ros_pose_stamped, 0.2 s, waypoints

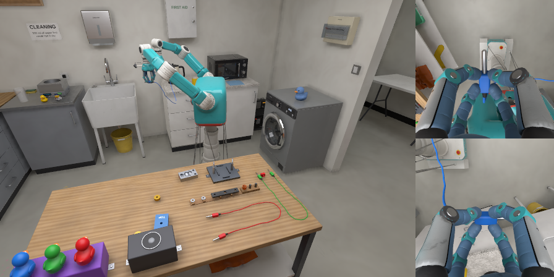R 435 -140 386, 1 0 -100, 71 -71 1, 17, tips 0 -15 122, 16 0 122, 0 16 122, -15 0 122. L 441 149 383, -1 0 -100, 71 -70 -1, 17, tips 0 15 122, 15 0 122, 0 -16 123, -16 0 122. Base. Camera -58 1707 829, 4 -86 -51, -100 -5 -1
right_pose: {position: {x: 0.4354, y: -0.1396, z: 0.3856}, orientation: {x: 0.924, y: 0.382, z: 0.005, w: 0.002}}
right_gripper: {position: 0.0174}
right_thumb: {thumb_x: 0.0000, thumb_y: -0.0151, thumb_z: 0.1221}
right_index: {index_x: 0.0159, index_y: 0.0000, index_z: 0.1223}
right_middle: {middle_x: 0.0000, middle_y: 0.0157, middle_z: 0.1224}
right_ring: {ring_x: -0.0155, ring_y: 0.0000, ring_z: 0.1222}
left_pose: {position: {x: 0.4406, y: 0.1486, z: 0.3834}, orientation: {x: -0.922, y: -0.388, z: 0.002, w: 0.003}}
left_gripper: {position: 0.0171}
left_thumb: {thumb_x: 0.0000, thumb_y: 0.0146, thumb_z: 0.1224}
left_index: {index_x: 0.0153, index_y: 0.0000, index_z: 0.1224}
left_middle: {middle_x: 0.0000, middle_y: -0.0159, middle_z: 0.1225}
left_ring: {ring_x: -0.0158, ring_y: 0.0000, ring_z: 0.1220}
base: {forward: 0.0000, left: 0.0000, turn_left: 0.000}

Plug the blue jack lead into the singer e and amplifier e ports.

right_pose: {position: {x: 0.4366, y: -0.1395, z: 0.3848}, orientation: {x: 0.924, y: 0.383, z: 0.003, w: 0.002}}
right_gripper: {position: 0.0023}
right_thumb: {thumb_x: -0.0010, thumb_y: 0.0082, thumb_z: 0.1078}
right_index: {index_x: -0.0232, index_y: 0.0020, index_z: 0.0823}
right_middle: {middle_x: -0.0010, middle_y: -0.0253, middle_z: 0.0764}
right_ring: {ring_x: 0.0245, ring_y: 0.0020, ring_z: 0.0832}
left_pose: {position: {x: 0.4412, y: 0.1491, z: 0.3831}, orientation: {x: -0.922, y: -0.388, z: 0.004, w: 0.004}}
left_gripper: {position: 0.0028}
left_thumb: {thumb_x: 0.0010, thumb_y: -0.0095, thumb_z: 0.1064}
left_index: {index_x: -0.0252, index_y: -0.0050, index_z: 0.0834}
left_middle: {middle_x: 0.0020, middle_y: 0.0259, middle_z: 0.0776}
left_ring: {ring_x: 0.0232, ring_y: -0.0050, ring_z: 0.0830}
base: {forward: 0.1378, left: 0.0020, turn_left: 0.162}
